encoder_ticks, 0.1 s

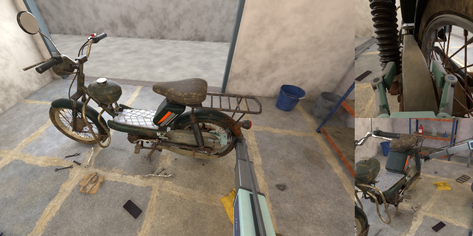R joints 17 63 251 251 88 -94 63, 919 -33 412, 22 98 0, 98 -22 0, 70. Torso joints 360. Base. Head 3 41. Camera 39 174 1358, 75 4 -66, 5 -100 0
2245,2764,251,251,3051,977,2765,70,360,0,0,2048,2082,2516

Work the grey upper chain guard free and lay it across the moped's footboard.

2238,2764,251,251,3052,980,2766,70,360,0,0,2048,2082,2516
